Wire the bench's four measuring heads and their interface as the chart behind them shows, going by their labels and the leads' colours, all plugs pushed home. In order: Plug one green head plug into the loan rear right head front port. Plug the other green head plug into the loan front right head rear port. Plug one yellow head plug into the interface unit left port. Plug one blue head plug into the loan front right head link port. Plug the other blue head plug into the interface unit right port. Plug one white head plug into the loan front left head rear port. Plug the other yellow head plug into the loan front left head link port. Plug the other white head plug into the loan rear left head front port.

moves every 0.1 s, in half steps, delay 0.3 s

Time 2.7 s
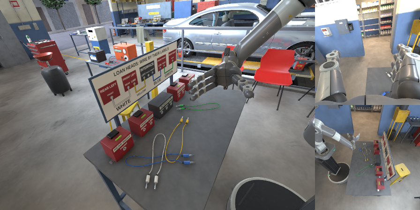C535 R546564355448507415417517552152t500408676i530590678m500590678r470590678e643486387

hold
B504500505
B514500517
B528501533
R494502501 B540502548
B549503558
B555503564
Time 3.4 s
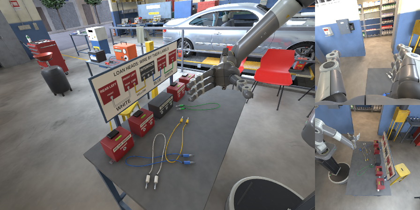C535 R544564353451507413415517549152t500408676i530590678m500590678r470590678e640486389

B557503566
B554503564
B548503557
B539502546
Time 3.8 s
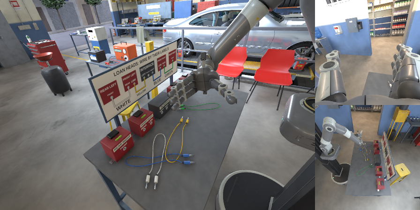C535 R526564344468507405407517533152t500408676i530590678m500590678r470590678e617486396

B527501530
B513501514
R506498501
R506498501
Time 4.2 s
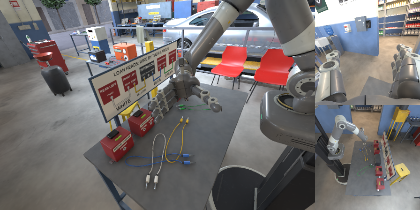C535 R512564333484507402403518517152t500408676i530590678m500590678r470590678e591486399

hold
hold
hold
hold
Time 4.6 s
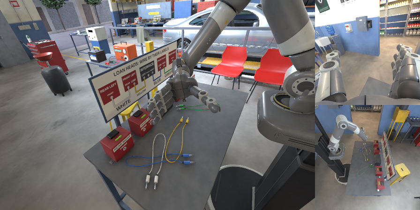C535 R512564332485507401403517516152t500408676i530590678m500590678r470590678e588486399

B500500500 E496504
E481520
E462540
E453549
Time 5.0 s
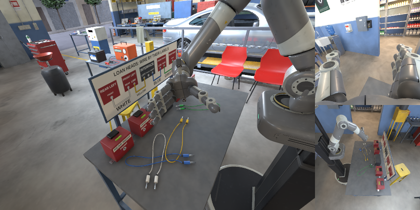C535 R511564332485507401403518516152t500408676i530590678m500590678r470590678e588486399

E462539
hold
hold
hold
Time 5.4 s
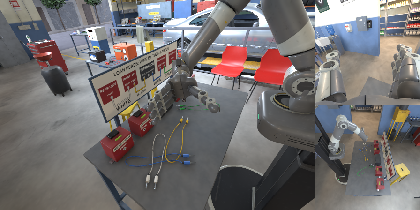C535 R511564332485507401403518516152t500408676i530590678m500590678r470590678e588486399

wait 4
Ri500504498r500504498
Ri500515493r500515493
Ri500524487r500524487
Ri500527483r500527483
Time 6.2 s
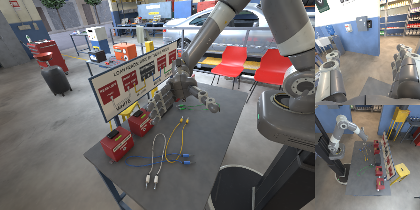C535 R511564332485507401403518516152t500408676i530590678m500590678r470590678e588486399

Ri500521485r500521485
hold
hold
hold
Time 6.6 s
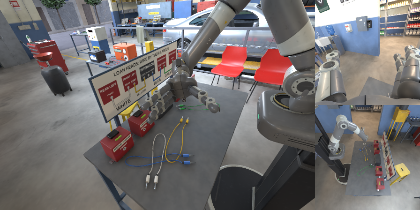C535 R511564332485507401403518516152t500407676i530612667m500590678r470612667e588486399

R501502504t500503500m500498500
R502502506t500511500m500489500
R502502506t500512500m500488500
Rt500510499m500489499
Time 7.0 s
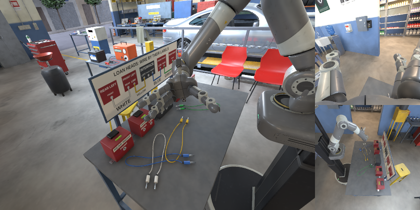C535 R511564332485507401403518516152t500407676i530624657m500590678r470624657e588486399

Rt500508499m500490499
Rt500507500m500489500
Rt500507500m500488500
Rt500507500m500488500
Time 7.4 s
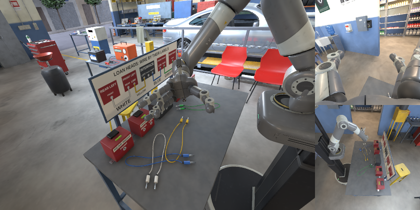C535 R512564333485507401403518516135t500419676i530624657m500577678r470624657e588486400

R504502501t500507500m500488500
R509506501502496499500t500508500m500488500
R515510501506494498500t500508499m500488500
R520516502507494495500t500509500m500488497e505500509
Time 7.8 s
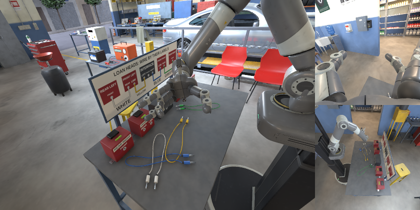C535 R512564333485507401403518516110t500428676i530624657m500562678r470624657e588486400

R529520503507492495500t500509500m500488491e508502516
R534522507508488497500t500510500m500487485e507502514
R539526508511486496500t500510500m500488486e509502514
R545530507513486495500t500510500m500489491e510502516
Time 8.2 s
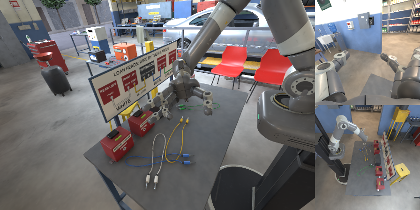C535 R516568333490511401403519512086t500437676i530624657m500547676r470624657e588486401

R551534512515484495500t500510495m500490496e510502518
R555536517516482497500t500512490m500491499e512502521
R556538520518480496500t500512485e514502521
R559542524520480497500t500513486m500496500e516502522
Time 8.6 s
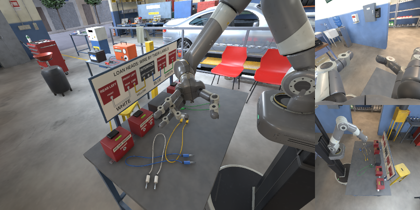C535 R525574335500520402402522504060t500448676i530624657m500531661r470624657e590486404

R561544529523480498500t500510491e520502521
R563544535523478498500t500508496e521502522
R563546541525476500500t500506499e521504524
R561546546526476501500t500505500e526502525
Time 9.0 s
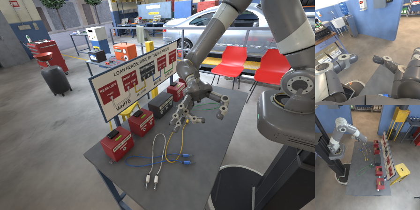C535 R537582339512531406403524495038t500463662i530624657m500524660r470624657e594486409

R557546552527478503500e528502524
R554548557530476506500t500505499i500499501m500495498r500499501e529502522
R550548563532476508500t500503500i500500499m500499500r500500499e531502521
R541546568531478510500t500503499i500499501m500495498r500499501e533502520
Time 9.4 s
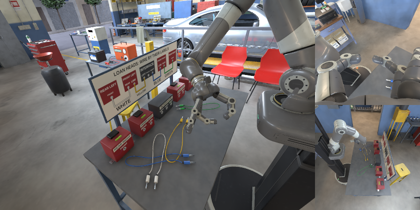C535 R553594350528549418405526483028t500472658i530624657m500523660r470624657e599487414

R535544575532478512500t500501501i500501499m500502501r500501499e535502520
R529542577533478514500e536502519
R519538578534478518500e536500517
R511534579533478520500i500502498r500502498e537500515
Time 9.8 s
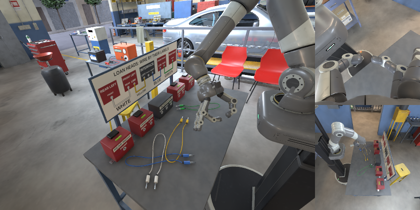C535 R562604363536566434407524474022t500475657i530624658m500520659r470624658e607488420

R503530580533478520500e536502513
R496526580531478521500e538502512
R489520578531478523500e538502510
R482512576530480525500e539500509
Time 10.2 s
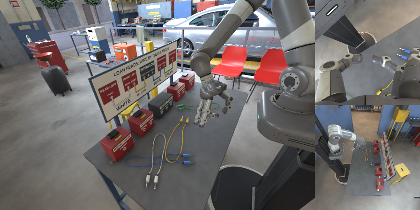C535 R567614383533586461409519463024t500475658i530623659m500522660r470623659e615488425

R477506572528480526500e539500508
R471502568528480526500e538502506
R467498563526480527500e537502504
R467492556524480526500e535502503
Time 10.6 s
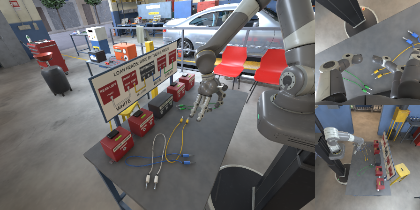C535 R564618399523596482412513454024t500475658i530623659m500522660r470623659e624489428

R467486550523482524500e533502503
R465484544521482524500e533504503
R465482538521480522500e531504504
R467480533518480521500e529504503
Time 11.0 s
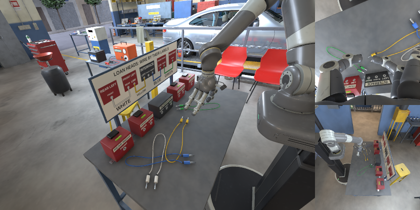C535 R556617415502600505419505442024t500475658i530623659m500522660r470623659e632490430

R469480526516482520500e526504501
R471482521515484518500e522504503
R474482516514484516500e520506502
R477482512512486515500e520504502
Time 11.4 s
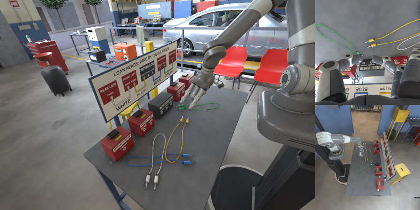C535 R548613424484597518428501431024t500475658i530623659m500522660r470623659e639492431

R481482511510488511500e518504502
R484484508508490510500e513504502
R487488505507492508500e511502500
R491492503506494506500
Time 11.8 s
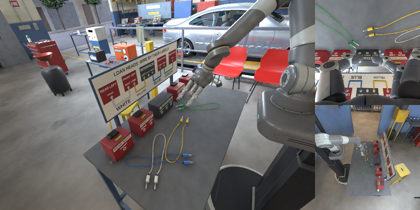C535 R542609427470592524436500423024t500475658i530623659m500522660r470623659e644493432

R494494502503496503500
R496496501501498502500
hold
hold
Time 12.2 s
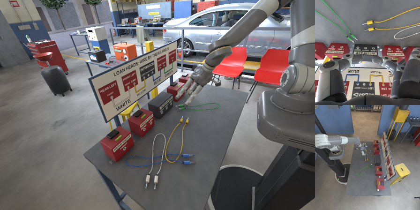C535 R539606428464589527441500420024t500475658i530623659m500522660r470623659e646493432

hold
R499516515497494499500
R499532532496488495500
R497546546495482493500
R496556548497476491500
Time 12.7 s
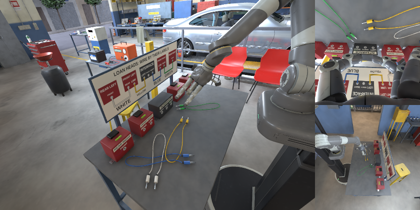C535 R539606428463589527441500419024t500475658i530623659m500522660r470623659e646493432

R494564555500468487500e486550550
R493568560501462485500e480556552
R494572561500458483500e472556548
R494570561502458480500e467556544
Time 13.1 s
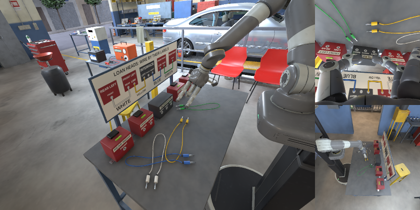C535 R538614436465591520450500413024t500475658i530623659m500522660r470623659e645500439

R494566560499460479500e464560542
R492562556492460477500
R493560551488464477500
R491558548486470477500
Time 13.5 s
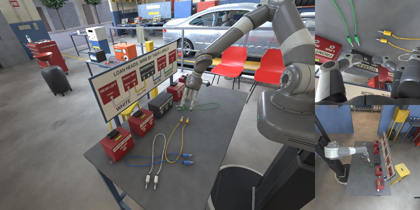C535 R537630449472595510479504402024t500475658i530623659m500522660r470623659e639513450

R494552536487478481500
R496546525493486486500
R498530513
R499510504499498498500
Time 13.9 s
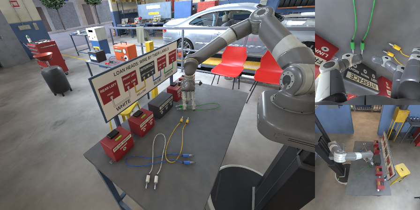C535 R536644461487599497508498400024t500475658i530623659m500522660r470623659e629528459

Re505506502
hold
hold
hold
